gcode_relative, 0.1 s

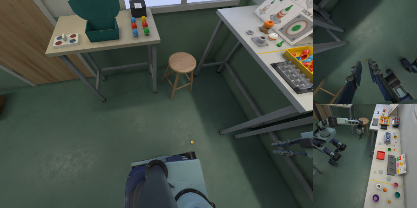R 530 169 687, 0 0 -100, -36 -93 0, 21. Base. Head 85 64. Camera -74 196 1252, 4 43 -90, 100 -9 0

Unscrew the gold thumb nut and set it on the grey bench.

G91 G1 X0.0 Y0.0 Z-10.3
